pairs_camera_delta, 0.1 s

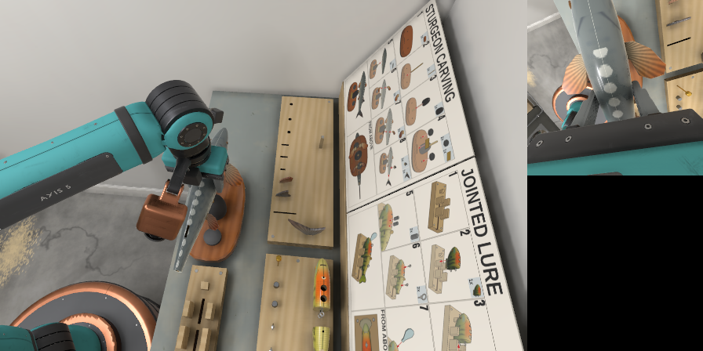R -123 18 703, 2 49 87, 98 16 -12, 52. Base. Camera 1645, -3 -50 -87

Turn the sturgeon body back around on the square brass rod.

position x=+0 y=+3 z=+6 rotation rx=+0.0 ry=+0.1 rz=+0.0 grip=-10
